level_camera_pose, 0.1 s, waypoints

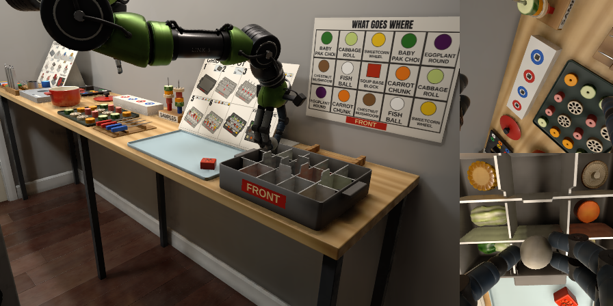R 105 260 796, 0 100 1, -66 0 -75, 26, tips 0 -23 145, 12 20 147, -12 20 146. L -389 117 1382, 17 84 51, -36 54 -76, 126, tips 0 75 145, 12 -74 147, -12 -74 147. Base. Camera 369, 0 35 94, 100 -1 0
R526565449500600501434500425026t500500500i500500500m500500500 L403529596517584551464554424126t500500500i500500500m500500500 B500500500

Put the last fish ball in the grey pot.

R529569446500600499431500428012t500504499i500496499m500498500 L403529596517585551464553423126
